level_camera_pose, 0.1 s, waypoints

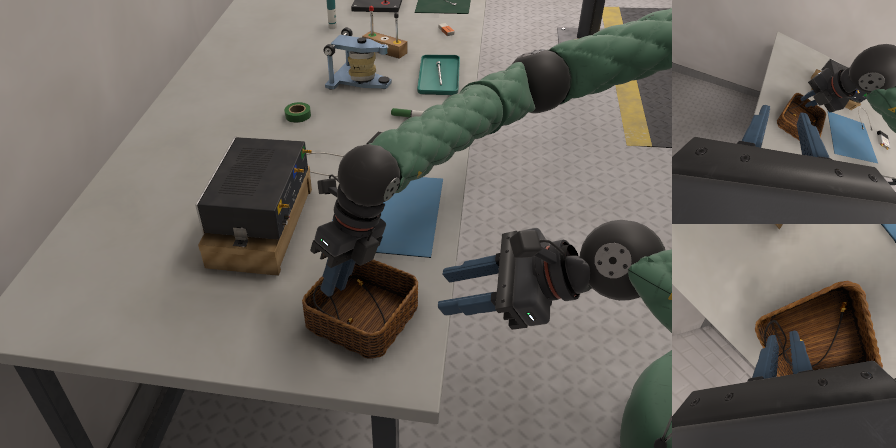R -55 779 782, -30 95 -8, 67 27 69, 18. L 104 634 615, -83 47 29, 23 -19 96, 40. Camera 1710, -4 64 77, 100 7 0
R486695445470595492567527569018 L526659404417547529523481596040

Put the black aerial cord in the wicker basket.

R485699445470595492567527569000 L526659404416547529523481596040
